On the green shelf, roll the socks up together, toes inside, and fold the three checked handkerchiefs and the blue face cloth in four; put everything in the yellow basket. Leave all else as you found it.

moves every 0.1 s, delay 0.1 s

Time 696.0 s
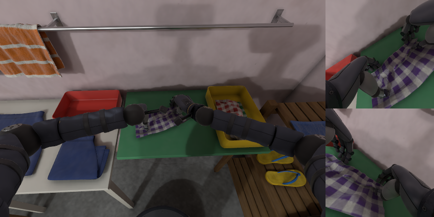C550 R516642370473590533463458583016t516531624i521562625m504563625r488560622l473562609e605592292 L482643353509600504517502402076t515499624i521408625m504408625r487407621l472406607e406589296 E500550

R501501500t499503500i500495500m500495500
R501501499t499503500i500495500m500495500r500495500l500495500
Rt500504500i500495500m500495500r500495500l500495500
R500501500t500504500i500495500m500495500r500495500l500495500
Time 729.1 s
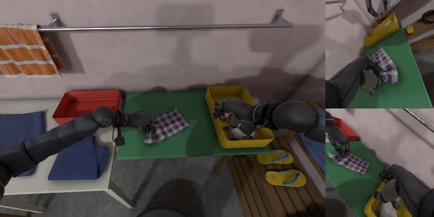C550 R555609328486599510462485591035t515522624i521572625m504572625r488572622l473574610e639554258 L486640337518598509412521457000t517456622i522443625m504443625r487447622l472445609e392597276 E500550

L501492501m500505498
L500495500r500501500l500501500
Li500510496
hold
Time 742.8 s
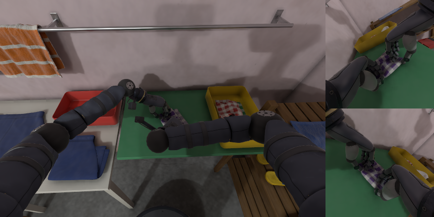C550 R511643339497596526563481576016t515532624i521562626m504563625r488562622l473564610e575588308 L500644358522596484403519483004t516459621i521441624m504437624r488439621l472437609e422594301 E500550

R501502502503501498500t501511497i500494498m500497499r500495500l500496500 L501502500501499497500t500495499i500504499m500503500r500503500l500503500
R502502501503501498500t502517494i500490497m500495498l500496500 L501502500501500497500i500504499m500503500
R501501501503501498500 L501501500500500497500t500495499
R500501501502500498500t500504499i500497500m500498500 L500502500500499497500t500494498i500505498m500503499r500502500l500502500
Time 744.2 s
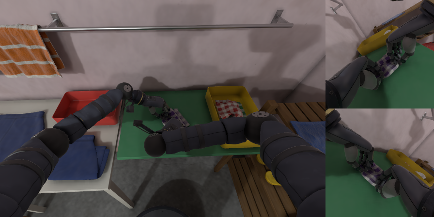C550 R511644340502594533563473573001t516541623i521555625m504559625r488553622l472556610e572589308 L501644358530594486406528482000t516457621i521442624m504442624r487444621l473443609e421597298 E500550

Rt501511496i499493498l500499500
Rm500497499
Rt501511496i499492497m500496499r500499500 Lt500492497
Rl500499500
R500500500t501512496 L499501500l500501500
R500497500i500491497r500499500 L499498500i500508497
R500494500t501512495m501496498r500499500 L499495501m501503499
R500492500t500507497i500493498m501498499l500499500 L500492501r500501500
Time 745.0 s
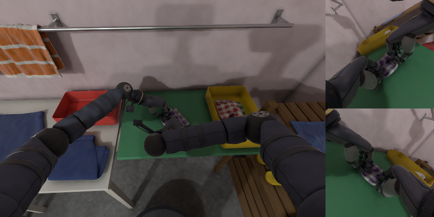C550 R511643340502594533563473573000t516542623i521556625m504556625r488552622l472554610e573588308 L501643358530594486406527482000t516456621i521443625m504443624r487446621l473444609e421597298 E500550

R500491500t500503499i500495499m500499500r500499500 L500490500
R501491499 L500491500
R501492499 L500492501
R500492500r500499500l500499500 L500492501
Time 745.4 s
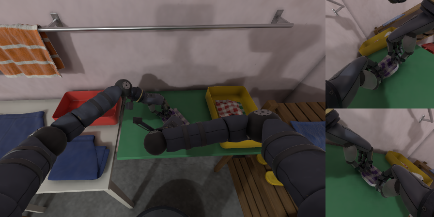C550 R512639340502594533563473573000t516542623i521555626m504555624r488551622l472553610e573587309 L501640358530594486406527482000t517457621i522443625m505443624r487446622l473445609e420596299 E500550

R500492500 L500492500
L500495500
hold
hold
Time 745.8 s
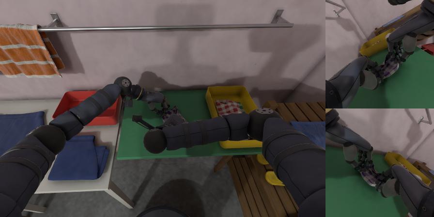C550 R512637340502594533563473573000t516541623i521555626m504555624r488550622l473552610e574586309 L501637358530594486406527482000t517457621i522443625m505443624r487446622l473445609e419595299 E500550

hold
hold
hold
hold
R501496500 L501496500
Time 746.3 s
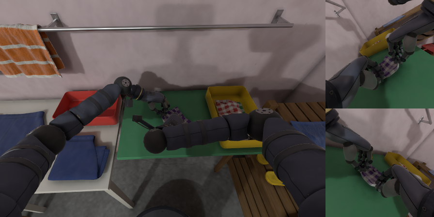C550 R512637340502594533563473573000t516541623i521555626m504555624r488550622l473552610e574586309 L501637358530594486406527482000t517457621i522443625m505443624r487446622l473445609e419594299 E500550

R502492501 L502492500
R503487502e503489505 L503488501500500501500
R504484502499500500500e503483507 L504485502500500502500
R504484503e505484506 L505483502
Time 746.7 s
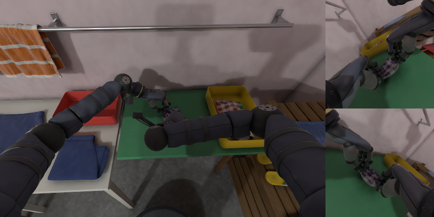C550 R513632340502594533563473573000t516541623i521555626m504555624r488550622l473552610e574584310 L502633359529595486405526481000t517457621i522443625m505443624r487446622l473445609e419593300 E500550

R504484503499500501500e505484505 L505483502500500501500
R505483503499500501500e506485504 L505483502500500502500
R505483503499499501500e508487503 L505483502
R505484503498498501500e509488502 L504483502499498501500
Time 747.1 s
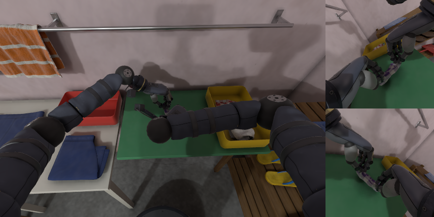C550 R515625342501595531563475573000t516541623i521555626m504555624r488550622l473552610e577576313 L504625360527595486405524481000t517457621i522443625m505443624r487446622l473445609e420589303 E500550

R505484503499497500500 L504483501499497501500
R505483503499496500500 L503483501500496501500
R506484503499496501500 L503484501500496501500
R507484503499496501500 L503485501500496502500
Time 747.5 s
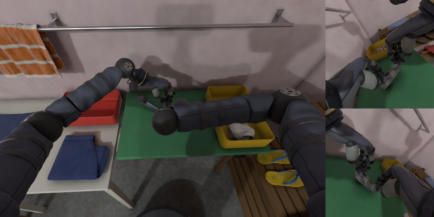C550 R517618343499596529559477577000t516541623i521555626m504555624r488550622l473552610e581571313 L506618360526596486405522477000t517457621i522443625m505443624r487446622l473445609e419586304 E500550

R507485503499495501500 L504486501500496502500
R507488504499494501500 L504488501500495501500
R508490504500493500500 L504490500500493500500e494493501
R509492503500491500500 L504492498500491500500
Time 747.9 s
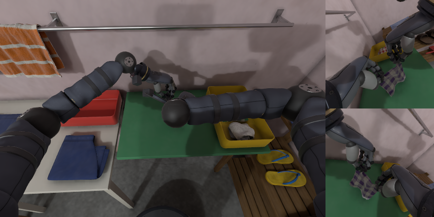C550 R520612345495596528553479582000t515541623i521555626m504555624r488550622l473552610e588567312 L507612361525596488407520470000t517457621i522443625m505443624r487446622l473445609e419583306 E500550

R510494503500490500500 L505494498500491500500
R510495504500490500500e522488491 L506495498500491500500
R511496504500490500500 L506495498500490500500
R511495504500490500500 L505495498500490500500
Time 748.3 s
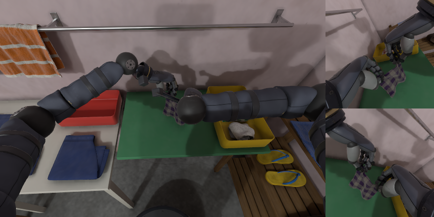C550 R524609346491596527540479589000t515541623i521555626m504555624r488550622l473552610e597562309 L510609361526596492412520457000t517457621i522443625m505443624r487446622l473445609e416581305 E500550

R510496503500490500500 L505496498500490500500
R510495504500491500500 L505495498500490500500
R511495504500491500500 L505496498500490500500
R511495504500490501500 L506496498500490500500
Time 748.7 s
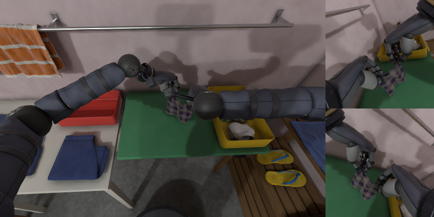C550 R528607348487596525527479594000t515541623i521555626m504555624r488550622l473552610e607559303 L512607360527596496420520443000t517457621i522443625m505443624r487446622l473445609e414580305 E500550

R511496503500490501500 L506496498500491500500
R509497503500492500500 L505496498500493500500
R505497502500495500500 L503497499500494500500
R502498501
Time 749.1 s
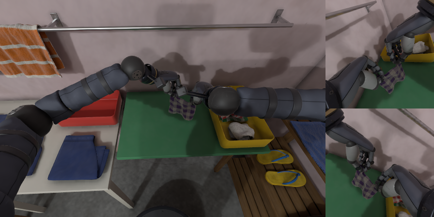C550 R532606350484596523514479597000t515541623i521555626m504555624r488550622l473552610e615557297 L514606359528596499428520434000t517457621i522443625m505443624r487446622l473445609e414580305 E500550

R501499501500499500500
R500500500
hold
hold
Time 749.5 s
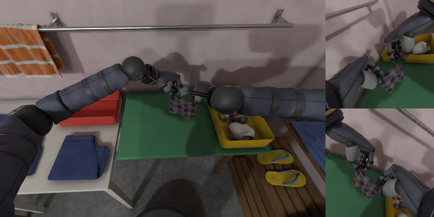C550 R533605350483596523512479597000t515541623i521555626m504555624r488550622l473552610e617557295 L514606359528596500429520432000t517457621i522443625m505444624r487446622l473445609e415580305 E500550

R500500500
hold
hold
hold
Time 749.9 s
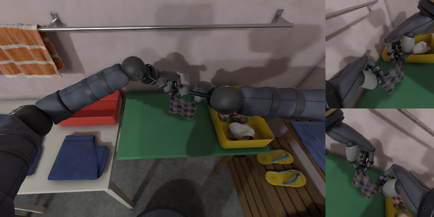C550 R533605350483596523512479597000t515541623i521555626m504555624r488550622l473552610e617557296 L514606359528596500429520432000t517457621i522443625m505444624r487446622l473445609e415580305 E500550

hold
hold
hold
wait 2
Le497494501
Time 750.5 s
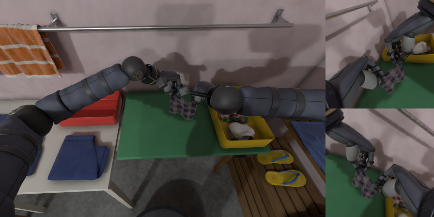C550 R533605350483596523512479597000t515541623i521555626m504555624r488550622l473552610e617557296 L514606359528596500429520432000t517457621i522443625m505444624r487446622l473445609e415580305 E500550

Le494486503
Le493479505
Le494477505
Le495477504
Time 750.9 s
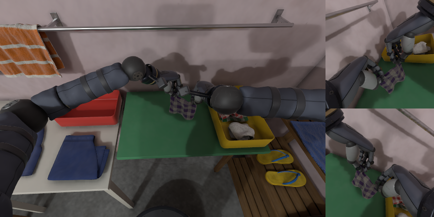C550 R533605350483596523512479597000t515541623i521555626m504555624r488550622l473552610e617557296 L515605359528596500429520432000t517457621i522443625m505444624r487446622l473445609e413574307 E500550

R503498501501500500500 L503498500501499499500
R507497503502499500500 L506496502501498499500e503494503
R512495505503497500500 L511494503502497498500
R517492507504496500500e513493485 L514492505503495497500
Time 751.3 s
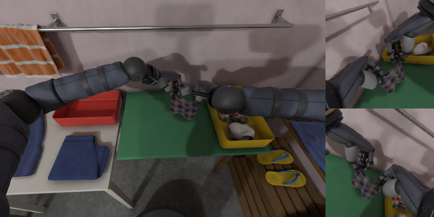C550 R534605350483596524512478597000t515541623i521555626m504555624r488550622l473552610e618557294 L516605360529596501430521432000t517457621i522443625m505444624r487446622l473445609e413568308 E500550

R519491508504496500500 L516492504503495497500
R519491508504497500500 L516491505503495497500
R518491509505497500500 L516491505504494497500
R518491509505496500500 L515491505504494497500
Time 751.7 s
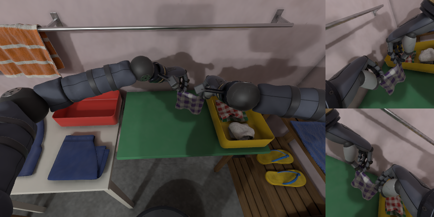C550 R542601354482594529506472596000t515541623i521555626m504555624r488550622l473552610e624554287 L523601362533594507436528428000t517457621i522443625m505444624r487446622l473445609e417569310 E500550

R518492508504496500500 L516492505503495497500
R518492508504496500500 L516492506503495497500
R518493509504497500500 L516493506503495497500
R519494510504497500500 L516495506503495497500
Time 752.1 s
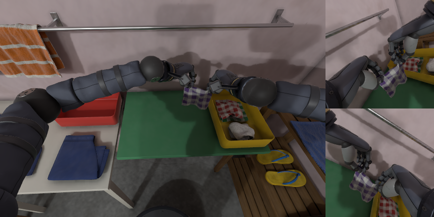C550 R550597358480592534501466594000t515542623i521555626m504555624r488550622l473552610e630553279 L530597365536592515444534424000t517457621i522443625m505444624r487446622l473445609e423571312 E500550

R518496510504497501500 L516496508504495497500
R518498511504498501500 L517497509504496498500e517502503
R518499512504498501500 L517499509503496498500e517497504
R519499512504498501500 L517499509503496498500e517499503
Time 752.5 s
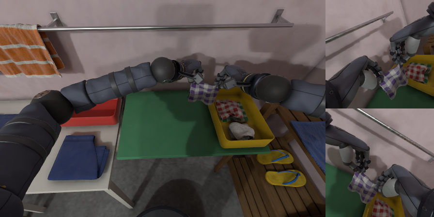C550 R558595363478590538497460592000t515542623i521555626m504555624r488550622l473552610e633553273 L537595369538590522451540423000t517457621i522443625m505444624r487446622l473445609e431573313 E500550

R518499511503498500500 L517499509503496498500e518502502
R518500511503498500500 L517499509503496498500
R518499512504497501500 L516499510503497498500
R518499512504497501500 L516500510503497498500
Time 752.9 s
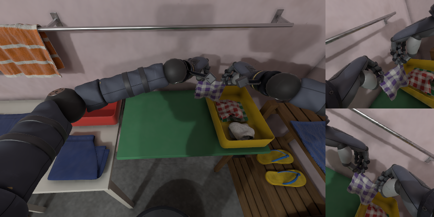C550 R566595369476587542494455589000t515542623i521555626m504555624r488550622l473552610e635553269 L545595374539587528457545422000t517457621i522443625m505444624r487446622l473445609e439573314 E500550

R518500512504498501500 L517500509503496498500
R518500512504498500500 L517499509503496498500
R518499512504498500500 L517499509504496498500
R518499512503498501500 L517499509504496497500e520499499
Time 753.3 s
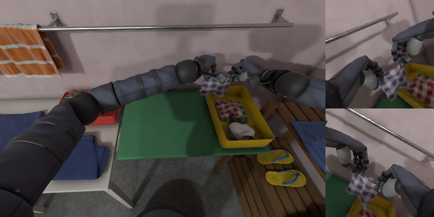C550 R574595374473584546491450586000t515542623i521555626m504555624r488550622l473552610e636553267 L552595378540585534462549421000t517457621i522443625m505444624r487446622l473445609e448575314 E500550

R518500512503498501500 L517500509503496498500e520491501
R518500512504498501500 L516501510503496498500e520490501
R518502512503498500500 L516502510503496498500e521490500
R518504512503498500500 L516504510503497498500e522491499
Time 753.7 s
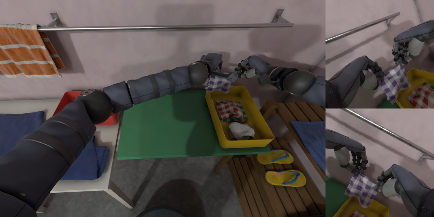C550 R582594380470581550489445583000t515542623i521555626m504555624r488550622l473552610e636553267 L560595383540582541469554422000t517457621i522443625m505444624r487446622l473445609e458573314 E500550

R517504512503498501500 L516505510503497499500e523492497
R517507512502498501500 L516506509502497499500e525496495
R517506512502498501500 L516505510502497499500
R516506512503498501500 L516506510502497499500
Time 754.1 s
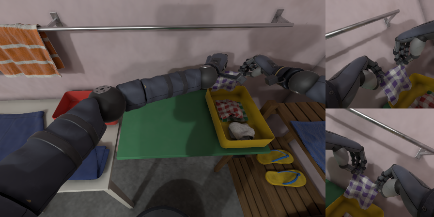C550 R590597386468579552487442581000t515542623i521555626m504555624r488550622l473552610e635553270 L567597388540579546474558423000t517457621i522443625m505444624r487446622l473445609e468570313 E500550

R514505510 L513505508502497499500
R511504507501499500500 L510504505502498499500
R505501504 L505502502
hold
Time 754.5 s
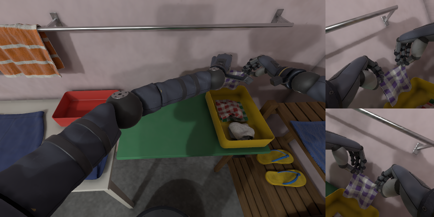C550 R595599390466577553485440578000t515542623i521555626m504555624r488550622l473552610e633553273 L573599392539578549477560423000t517457621i522443625m505443624r487446622l473445609e478570309 E500550

hold
hold
hold
hold
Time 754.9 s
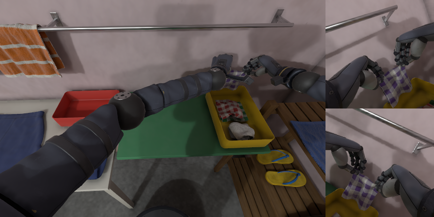C550 R596599391466577553485440578000t515542623i521555626m504555624r488550622l473552610e633553273 L574599392539577550478561424000t517457621i522443625m505444624r487446622l473445609e480570308 E500550

hold
hold
hold
hold
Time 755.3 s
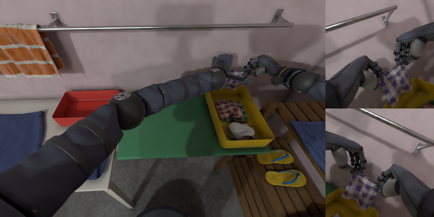C550 R596599391466577553485440578000t515542623i521555626m504555624r488550622l473552610e633553273 L573599392539577550478561424000t517457621i522443625m505444624r487446622l473445609e479570308 E500550

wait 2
R500502497 L500503497
R500506494500499500500 L500506494500499500500
R501510490 L500509490499499500500
R501512487499499500500 L500512487499499500500
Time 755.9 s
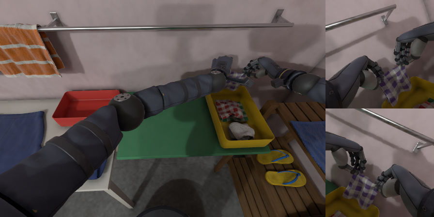C550 R596601389465577553485440578000t515542623i521555626m504555624r488550622l473552610e634553272 L574601390539577550478560423000t517457621i522443625m505443624r487446622l473445609e479572308 E500550

R501513486499498500500 L500514486
R501513487 L501513486499499501500
R500513487499499499500 L500513486
R500513486499499499500 L500513486499500500500
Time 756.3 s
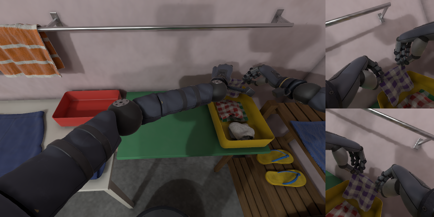C550 R597607383464578551483441579000t515542623i521555626m504555624r488550622l473552610e635556268 L574607384538578549479559422000t517457621i522443625m505443624r487446622l473445609e477576307 E500550

R501513486499499500500 L500513486498500500500e497506499
R501513486498499500500 L501513486498500501500e499504499
R500512486 L501513486499499501500
R500512486499499499500 L501513486499499501500
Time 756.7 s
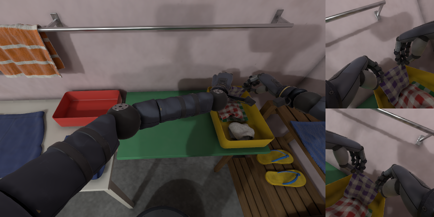C550 R597613377464579549481442580000t515542623i521555626m504555624r488550622l473552610e637558264 L574613378537580548479557421000t517457621i522443625m505443624r487446622l473445609e476579307 E500550

R501513486498499499500 L500512486498500501500
R500512487498499499500 L500512486
R500513486498499499500 L500513486498500501500
R500513486498499499500 L500513486497501501500
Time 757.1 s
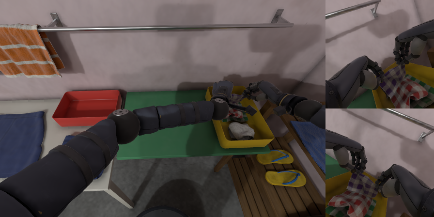C550 R597618371465581547480445581000t515542623i521555626m504555624r488550622l473552610e638559261 L575619371536581546478555420000t517457621i522443625m505443624r487446622l473445609e475584305 E500550

R501513486498499500500 L501513486497501501500
R501512486497500500500 L501512486498500501500
R500512486497500499500 L501511485498500501500e499504498
R500512485497499498500 L500512485497501501500e498503499
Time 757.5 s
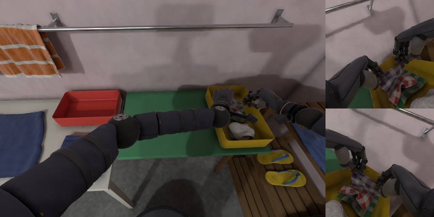C550 R598624364465583543479448583000t515542623i521555626m504555624r488550622l473552610e639560257 L575625365535583543477552418000t517457621i522443625m505443624r487446622l473445609e474587304 E500550

R500512485497499498500 L500512486496501501500
R500512486497499499500 L501511486496501502500
R500509488497499499500 L501509488
R500506491 L500506491498500501500
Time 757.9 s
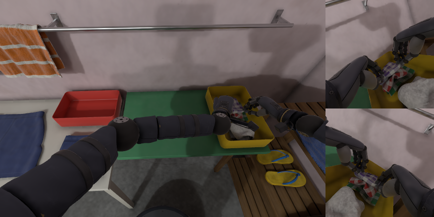C550 R598630358466586539476452585000t515542623i521555626m504555624r488550622l473552610e639560255 L575630358534586538475547415000t517457621i522443625m505443624r487446622l473445609e474589303 E500550

R500503496499500500500 L499503496
R500501499
L500500500
hold
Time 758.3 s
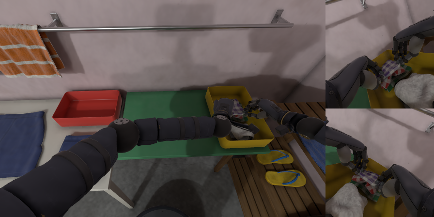C550 R598631356467586538476453585000t515542623i521555626m504555624r488550622l473552610e640559254 L575631357533587537475546415000t517457621i522443625m505443624r487446622l473445609e474590302 E500550

hold
hold
R500500499497500498500 L499500500498500501500
R500501499494500497500t500499500i499499499m500502500r500504500l500504500 L499500500495501502500
R500501499493499497500t500495501i500502500m500503501r500508500l500507500 L499500499493501503500t500496499i499505498m500501500r500499500l500499500
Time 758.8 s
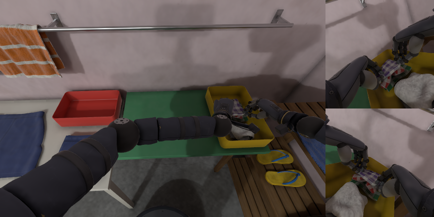C550 R598631356468588535475456587000t515542623i521555626m504555624r488550622l473552610e639559254 L575632357532588535474544414000t517457621i522443625m505443624r487446622l473445609e474590302 E500550

R500501499492499496500t500494501i500503500m500504501r500508500l500506500 L499501499492500504500t499503502i499502500m499499501r500496500l500496500
R500501499491499496500t500491501i500507500m500505501r500508500l500505499 L499501499492500505500t499510503i500496501m499495501r500492500l499492500
R500501499490499496500t500494501i500505500l500506500e496478517 L499500499491501505500t499511502i500495501l500494500e503496500
R502500498490499496500t500495500i500504500m500504500r500504500l500506500 L499499499490501504500t499510501i500494500m500495500r500494500l500494500e504489504
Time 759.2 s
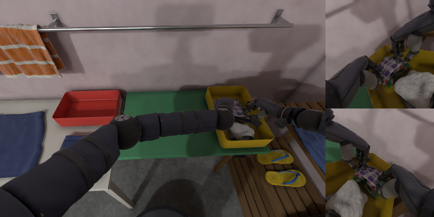C550 R598632355473593523472469591011t515534624i521560625m504560625r488560622l473559609e639551259 L575632356527593524471531409006t516462624i521442625m504441625r487441621l472439609e476587303 E500550

R502500498491499496500t500496500i500504500m500504500r500504500l500506500e496483511 L499500498491501503500t500507500i500495500m500496500r500495500l500495500
R501499499492499497500l500504500e497490507 L499499499493501503500t500503500i500497500
R501500499493499497500e498495505 L500499499494502503500
Rr500501500 L500499499e502490504
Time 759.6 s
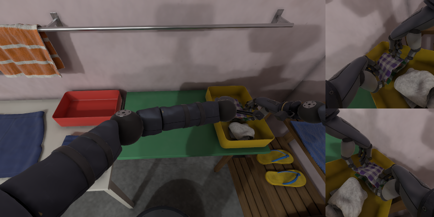C550 R599632354478597511469482593020t515529624i521564625m504564625r488564622l473566609e637544264 L574632355522597511468518407020t515471624i521436625m504436625r487435621l472433609e477583304 E500550

L500499499499500500500e500487506
R499500499499500500500t500497500i500503500m500503500r500503500l500503500 L499500500499500500500t500503500i500497500m500497500r500497500l500497500e500488506
R499499499497499499500r500503500e499497503 L499499500497500501500e502493502
R500498499494499498500t500496500i500503500m500504500r500504500l500504500e498497504 L499499499494501502500t500504500i500496500m500496500r500496500l500496500e503498499
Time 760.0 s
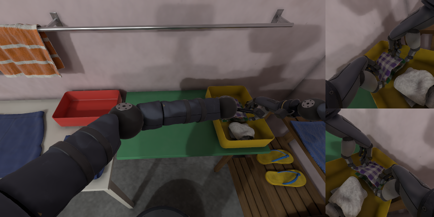C550 R599632353479597508468486594023t515528624i521566625m504566625r488566622l473568609e636544265 L574632354521597508467515407023t515472624i521434625m504434625r487433622l472432609e478578306 E500550

R501499498494499498500t500496500i500504500m500504500r500504500l500504500 L499499497495501502500t500504500i500496500m500496500r500496500l500496500
R501498497 L499498497497501501500t500504500i500496500m500496500r500496500l500496500
R501496497498500499500t500495500i500505500m500505500r500505500l500505500e500497499 L499496497497501501500t500505500i500495500m500495500r500496500l500495500
R501495497498500499500m500503500r500503500l500503500e501499497 L499494498r500497500
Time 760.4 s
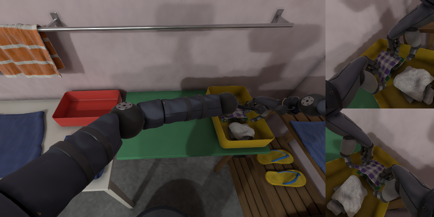C550 R600631352481598501467493594032t515524624i521570625m504570625r488571622l473573609e636542266 L574631353519598501466508406032t515477624i521429625m504429625r487428622l472427609e478578306 E500550

R500491498500500500500m500503500r500503500l500503500e503501492 L499490498500500500500r500498500
R500489498502500501500i500501500e504504490 L499489498502499499500
Re504507490 L499493499
Re504511491 L499498500501500500500
